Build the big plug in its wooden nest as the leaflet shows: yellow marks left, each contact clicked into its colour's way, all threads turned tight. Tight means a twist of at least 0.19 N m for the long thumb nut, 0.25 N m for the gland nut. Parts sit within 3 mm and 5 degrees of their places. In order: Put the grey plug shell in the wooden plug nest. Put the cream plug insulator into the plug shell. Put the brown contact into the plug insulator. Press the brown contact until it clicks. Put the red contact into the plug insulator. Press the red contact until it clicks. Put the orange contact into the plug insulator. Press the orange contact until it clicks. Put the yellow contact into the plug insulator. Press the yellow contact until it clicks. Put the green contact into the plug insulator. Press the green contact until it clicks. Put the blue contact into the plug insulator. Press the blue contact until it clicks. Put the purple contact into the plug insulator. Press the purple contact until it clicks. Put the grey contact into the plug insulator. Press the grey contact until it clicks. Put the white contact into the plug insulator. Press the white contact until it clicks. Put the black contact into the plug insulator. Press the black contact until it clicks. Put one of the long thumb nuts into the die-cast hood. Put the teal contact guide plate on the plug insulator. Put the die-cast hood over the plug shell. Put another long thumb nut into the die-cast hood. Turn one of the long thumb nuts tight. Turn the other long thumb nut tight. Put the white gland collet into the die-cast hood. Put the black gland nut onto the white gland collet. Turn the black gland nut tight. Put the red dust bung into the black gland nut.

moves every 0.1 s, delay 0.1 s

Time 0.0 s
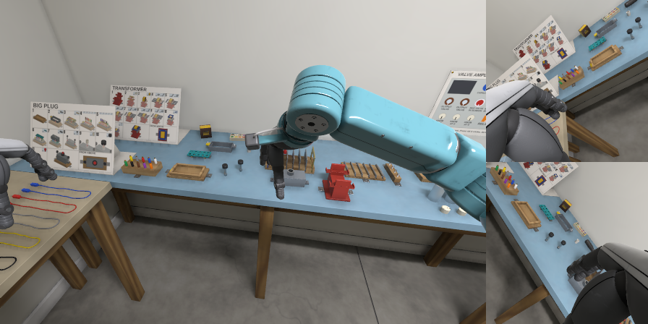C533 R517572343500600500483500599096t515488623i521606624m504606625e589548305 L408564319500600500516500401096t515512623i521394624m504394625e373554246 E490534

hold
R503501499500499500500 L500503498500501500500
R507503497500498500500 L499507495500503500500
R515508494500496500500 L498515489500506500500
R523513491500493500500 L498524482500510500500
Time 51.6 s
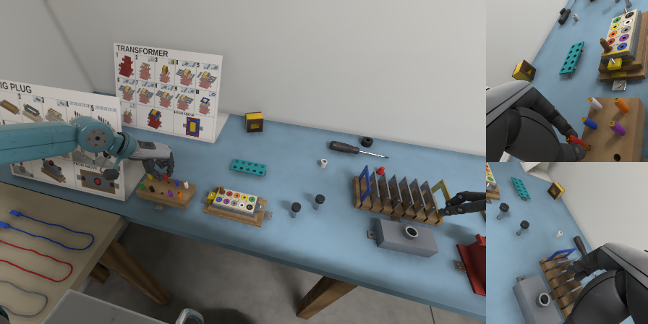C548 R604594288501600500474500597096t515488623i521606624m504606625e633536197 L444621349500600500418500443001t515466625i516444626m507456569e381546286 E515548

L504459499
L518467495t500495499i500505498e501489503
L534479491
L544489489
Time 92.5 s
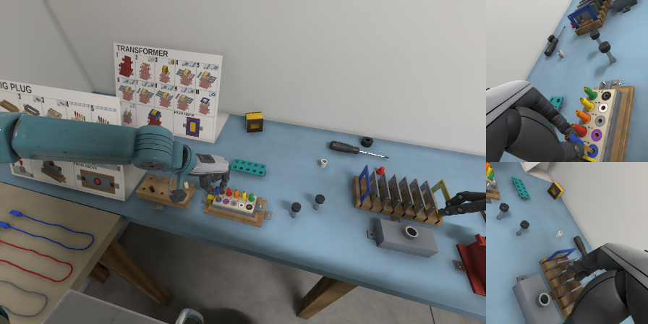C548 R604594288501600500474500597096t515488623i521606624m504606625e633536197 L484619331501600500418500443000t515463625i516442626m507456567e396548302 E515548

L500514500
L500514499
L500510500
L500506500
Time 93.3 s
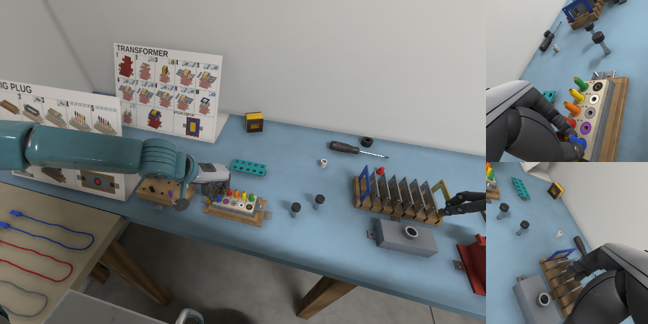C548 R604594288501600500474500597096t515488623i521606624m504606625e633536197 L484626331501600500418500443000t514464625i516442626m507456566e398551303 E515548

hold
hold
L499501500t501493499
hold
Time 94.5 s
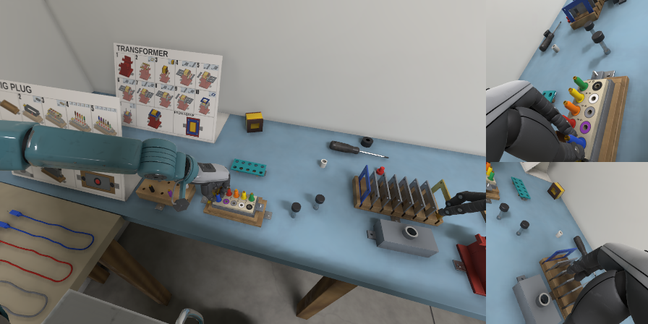C548 R604594288501600500474500597096t515488623i521606624m504606625e633536197 L484626331500600500418500443002t514466625i516441626m507456566e397551303 E515548

Lt500505500i499495500m500500501
Lt500505500i499495500m500501503
Li500497500m500500505
Lt501501500m500500505
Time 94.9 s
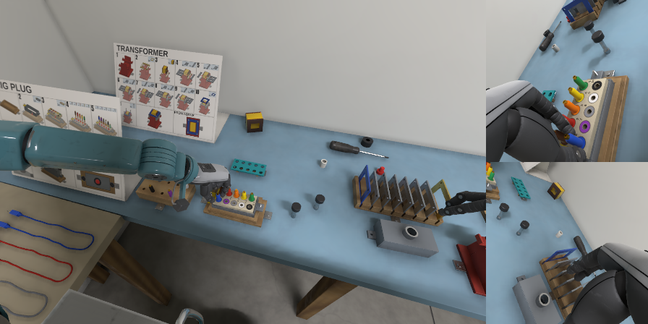C548 R604594288501600500474500597096t515488623i521606624m504606625e633536197 L484626331500600500418500443009t514471625i515437626m507457569e397551303 E515548

Li500499499m499500505
Lm499500502
Lm500500502
Lm500500501
L500499500i499498501
L500494500
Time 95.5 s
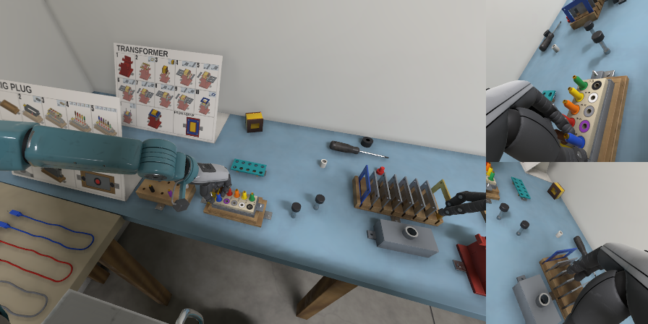C548 R604594288501600500474500597096t515488623i521606624m504606625e633536197 L484626331501600500418500443009t515471625i516437625m506457574e397551303 E515548

L500488500
L495484496i500501500
L490484493
L490494493500501501500
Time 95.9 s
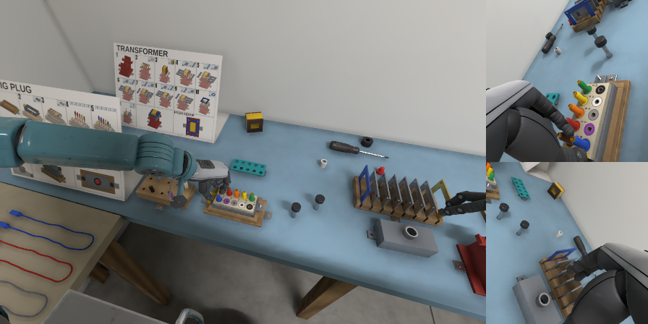C548 R604594287500600500474500597096t515488623i521606624m504606625e633536197 L482621330500600500418500443009t515471625i515436626m506457574e394548300 E515548

L493504495
L496510498500500500500
L497513498t500500499
L497513498
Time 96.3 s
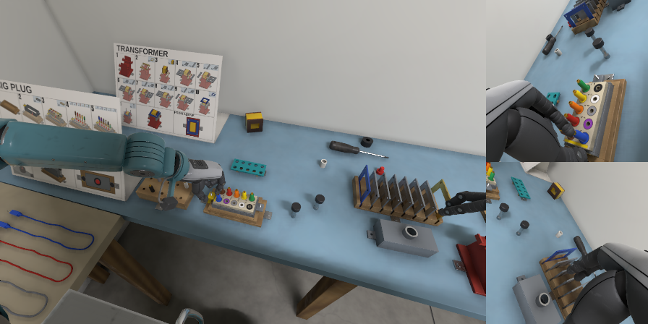C548 R604594288500600500474500597096t515488623i521606624m504606625e633536197 L480620329501600501417502444009t515471625i515436625m506457574e392548299 E515548

hold
hold
hold
L498504499i500499501
L498496500
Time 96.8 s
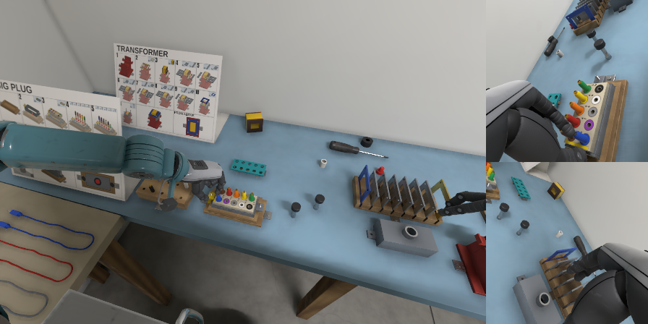C548 R604594288500600500474500597096t515488623i521606624m504606625e633536197 L480620329502600502417503444009t515471624i515436625m506457574e392548299 E515548

L498491501
L494489502
L479494505
L464500509e479489480
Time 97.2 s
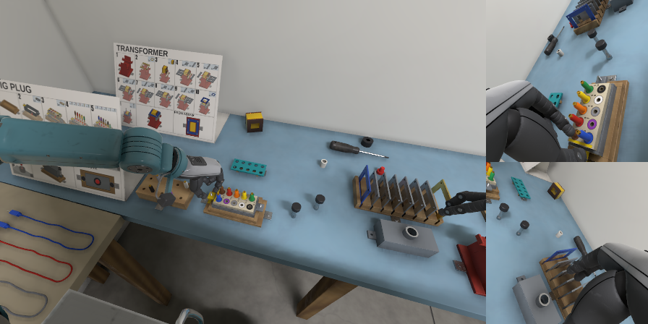C548 R604594288500600500474500597096t515488623i521606624m504606625e633536197 L478617329500600500417500444009t515471624i515436626m506457574e390545297 E515548

L453503512e477489475
L450505513e477491473
L452506512
L460509510
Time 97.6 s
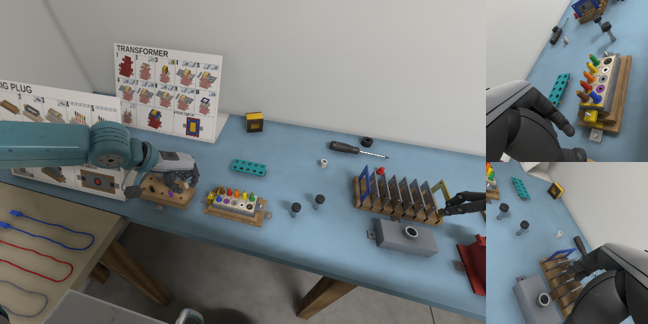C548 R604594288500600500474500597096t515488623i521606624m504606625e633536197 L458618335500600500418500443009t515471624i515436626m506457574e380542286 E515548

L475517507
L489524503
L497523501
L499517500
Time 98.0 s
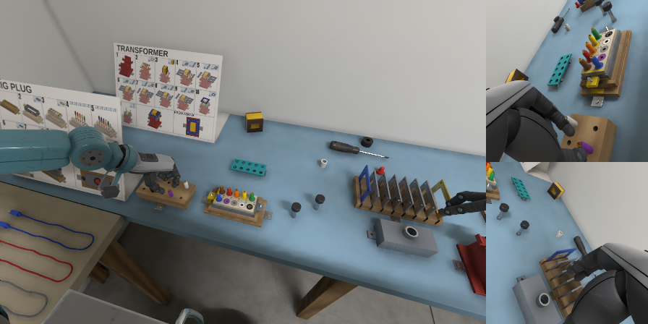C548 R604594287501600500474500597096t515488623i521606624m504606625e633536197 L449626337500600500417500444009t515471624i515436626m506457574e380543285 E515548

L500509499
hold
hold
hold
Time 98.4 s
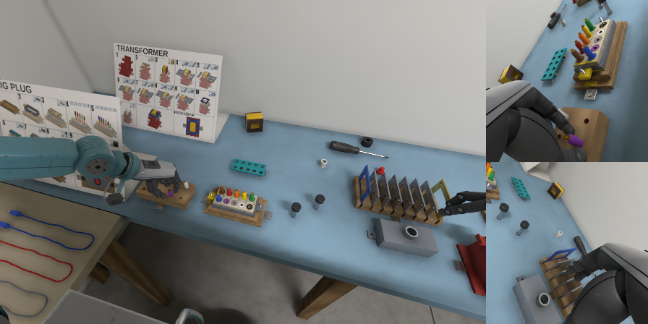C548 R604594287501600500474500597096t515488623i521606624m504606625e633536197 L449629337500600500417500443009t515471624i515436626m506457574e380544286 E515548

hold
Lt500498500i500505499
Lt500496500i501507499
hold
Lt500497500i501504500
Lt500497500i500504500
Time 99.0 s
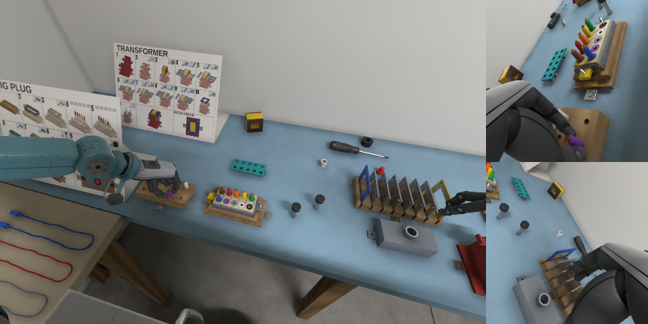C548 R604594287501600500474500597096t515488623i521606624m504606625e633536197 L449629337500600500417500444003t515467624i516442625m506457574e380544286 E515548

Lt500497500i499500500
Lt500501500
Lt500497499i501504498m500500499
L500499500i501506498m500500497
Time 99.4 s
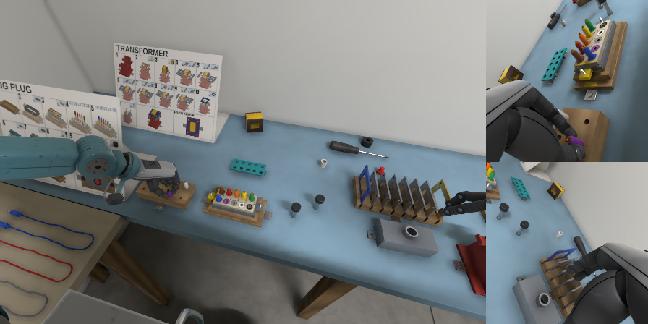C548 R604594288501600500474500597096t515488623i521606624m504606625e633536197 L449629337500600500417500444002t515466624i516442625m506457574e380544286 E515548

L500495500t501496499
L500488500m500500497
L500477500i500503499m500500497
L500468500t500496499m500500497
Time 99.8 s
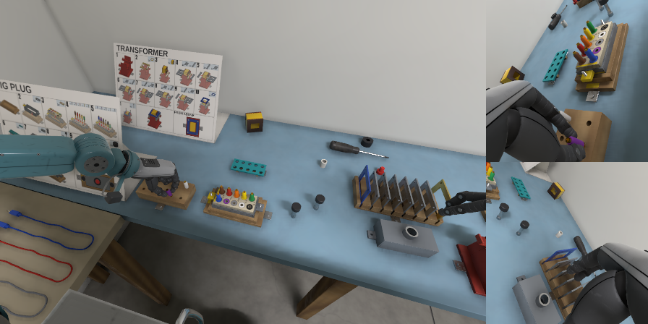C548 R604594287501600500474500597096t515488623i521606624m504606625e633536197 L449626337500600500418500443001t516466624i516444625m506456571e379543284 E515548

L501460500m500500497
L505457499
L521467497m500500497
L538481494e513495521
